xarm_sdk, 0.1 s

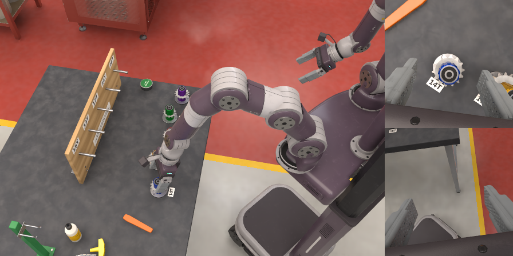R 311 -143 215, 49 52 -70, 72 -69 -2, 94. L 339 538 103, 12 31 -94, 91 -41 -1, 84. Base. Camera -171 842 1252, 43 -38 -82, -64 -77 3
right.set_servo_cartesian([311.4, -142.8, 215.0, -178.6, -45.3, 45.1])
right.set_gripper_position(850)
left.set_servo_cartesian([338.5, 538.0, 103.3, -179.1, -19.4, 65.6])
left.set_gripper_position(764)
base.move(0.0, 0.0, 0.0)

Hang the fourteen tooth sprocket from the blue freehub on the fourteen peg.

right.set_servo_cartesian([311.6, -142.7, 214.8, -178.6, -45.4, 45.1])
left.set_servo_cartesian([340.4, 539.7, 66.1, -178.9, -19.8, 65.6])
left.set_gripper_position(674)
base.move(0.0, -0.1, 0.0)
